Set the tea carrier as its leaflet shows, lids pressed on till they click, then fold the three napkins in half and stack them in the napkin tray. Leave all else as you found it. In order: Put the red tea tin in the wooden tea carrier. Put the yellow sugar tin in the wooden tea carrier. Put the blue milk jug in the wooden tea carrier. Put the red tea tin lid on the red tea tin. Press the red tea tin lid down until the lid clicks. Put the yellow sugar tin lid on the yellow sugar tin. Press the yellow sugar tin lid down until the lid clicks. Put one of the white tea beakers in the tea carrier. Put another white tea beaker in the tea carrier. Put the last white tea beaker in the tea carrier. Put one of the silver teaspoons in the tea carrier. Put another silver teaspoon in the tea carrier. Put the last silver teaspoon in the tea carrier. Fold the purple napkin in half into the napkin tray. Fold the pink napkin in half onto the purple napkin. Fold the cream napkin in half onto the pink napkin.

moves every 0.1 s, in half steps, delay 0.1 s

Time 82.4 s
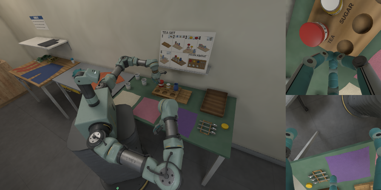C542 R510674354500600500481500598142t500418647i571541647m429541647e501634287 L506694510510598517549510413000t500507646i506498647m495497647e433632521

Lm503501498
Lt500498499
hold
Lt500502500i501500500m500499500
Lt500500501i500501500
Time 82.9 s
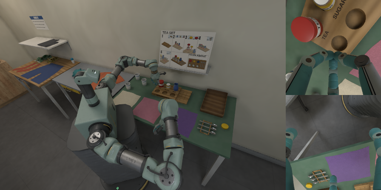C542 R510674354500600500481500598142t500418647i571541647m429541647e501634287 L504693507509599515549508413000t500509646i507498647m494496646e432632521

B502498500
B508493500
Lt500497500m501500500 B516487500
Lm501501500 B524479500
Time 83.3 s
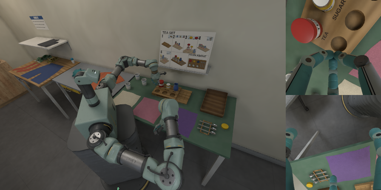C542 R512673353500600500481500598142t500418647i571541647m429541647e503634286 L506693506509599514549508413002t500509647i509498647m494495647e434632520

Lt500497497i494503496m505503496 B532472499
Lt500492494i488507491m512507491 B539467499
Lt500498498i496503497m504503498 B545463499
Li497502498m502502499 B548459499
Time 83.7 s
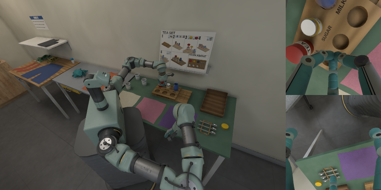C542 R529674343500600500481500598142t500418647i571541647m429541647e517634277 L524693496509599515549509413000t500508645i507498646m495496645e449632512

B550457499
Lt500498499 B551456500
Lm503502498 B551457500
B550458499
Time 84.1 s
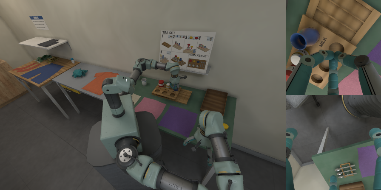C542 R554674329500600500482500598142t500418647i571541647m429541647e541634264 L548693482509599515549508413000t500509646i508498646m495496646e473632498

B546461499
B541465499
B535470499
B528476499
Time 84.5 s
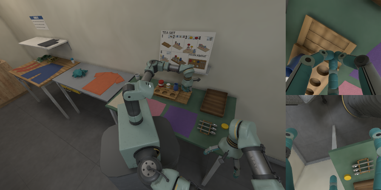C542 R576674316499600500482500598142t500418647i571541647m429541647e564634251 L571693469509599515548509413000t500509646i508498646m495496646e496632485

B520483500
Lm504502498 B511491500
hold
hold
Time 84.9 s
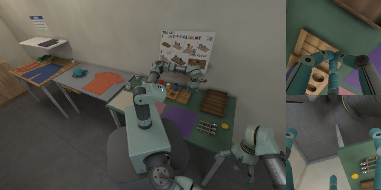C542 R584674311499600500482500598142t500418647i571541647m429541647e574634244 L579693464509599515548509413000t500509646i508498646m495496646e506632480

L495498502
hold
hold
hold
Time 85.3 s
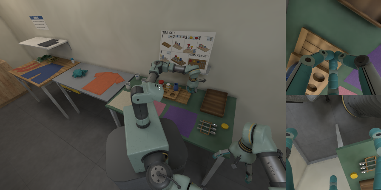C542 R583674312500600500482500598142t500418647i571541647m429541647e574634245 L578693465509599514548508413000t500509646i508498646m495496646e506632480

hold
hold
hold
hold
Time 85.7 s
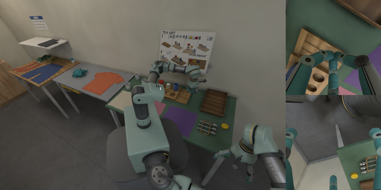C542 R584674311500600500482500598142t500418647i571541647m429541647e574634245 L579693465509599514548508413000t500509646i508498646m495496646e507632479

hold
L507498483500504500500i496503498
L516500470499510502500t500504501i505498501m495497501
L526500450499516502500
L535502438497520501500t500506500i506497500m494496501
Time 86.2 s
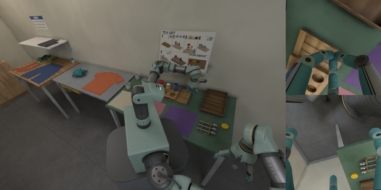C542 R584674312500600500482500598142t500418647i571541647m429541647e574634245 L580693463509599514547508412001t500510646i509498646m494496646e508632479

L541502428497522501500i503497500
L543502422497524503500t500504500i503497500m496498500
L545504419497526503500i502497500m497498500
L545504417497526503500t500504500i504496500m495498500
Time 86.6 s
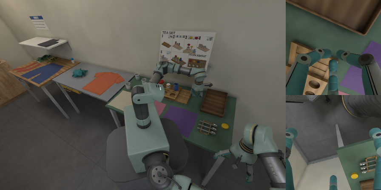C542 R584674311500600500482500598142t500418647i571541647m429541647e574634245 L587694452509599512535508407014t500516646i514495646m488492647e517631475

L546504415497526503500t500503500i503497500
L547504418497526503500t500504500i503497500m496498500
L547504418497526503500i502497500m496498500
L547504418497526501500t500504500i503497500m496498500
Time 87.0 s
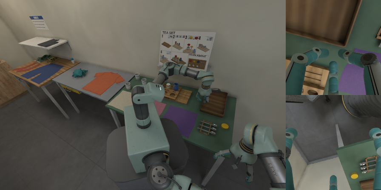C542 R584674311500600500482500598142t500418647i571541647m429541647e574634245 L595696437508599508520507402023t500520646i517491646m484490647e529631467

L547504418497526501500t500504500i503498500m496498500
L545506417497526503500t500504500i504498500m496498500
L545508419497526503500t500504500i504498500m496498500
L544514421497524503500t500504500i504498500m496498500
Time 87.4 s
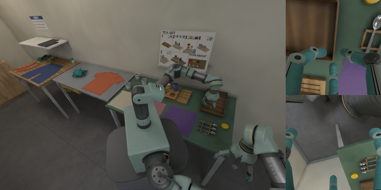C542 R584674311500600500482500598142t500418647i571541647m429541647e574634245 L603697423508600506504505400033t500525646i521488646m479488647e539631458

L541518422497522501500t500504500i504498500m496498500
L541520424499520502500t500504500i504498500m496498500
L541522424499520504500t500504500i504498500m496498500
L541522424499520504500t500504500i504498500m497498500
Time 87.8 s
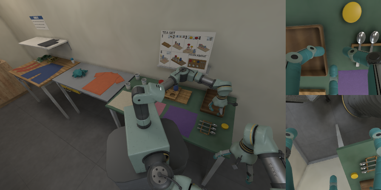C542 R584674311500600500482500598142t500418647i571541647m429541647e574634245 L611700410506600503491504401043t500529646i525486646m475485647e549633447

L539522427497520503500t500504500i504498500m497498500
L536520430497520501500t500504500i504498500m496498500
L529520443499516502500i503498500m497498500
L521524457499512502500t500503500i503498500m497498500
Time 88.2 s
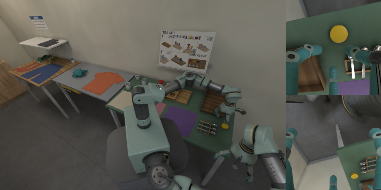C542 R584674311500600500482500598142t500418647i571541647m429541647e574634245 L619704397504600501479502402053t500535646i530483646m471483647e557636434

L512532475
L505536487
L501538496
L497536501
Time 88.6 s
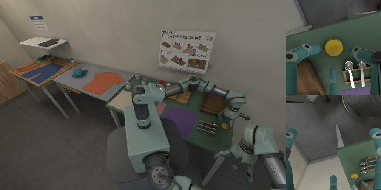C542 R584674311500600500482500598142t500418647i571541647m429541647e574634245 L622709391503600501474502404059t500537646i533481646m468481647e560640427

L497532503
L497528503
L497524501
L497518501
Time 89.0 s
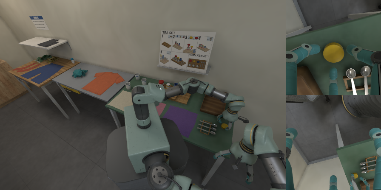C542 R584674311500600500482500598142t500418647i571541647m429541647e574634245 L622716391503600501473502404059t500537646i533481646m468481647e560644426

L497516501
L497512501
L496508500
hold
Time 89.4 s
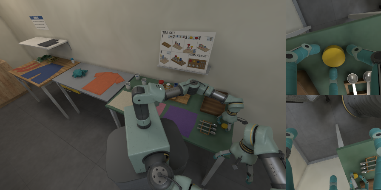C542 R584674311500600500482500598142t500418647i571541647m429541647e574634245 L622719391503600501474502404059t500537646i533481646m468481647e560646426

hold
L497500501
Lm499500500
hold
Lt500498500i497501500m503502500
Lt500494499i493504499m507505499
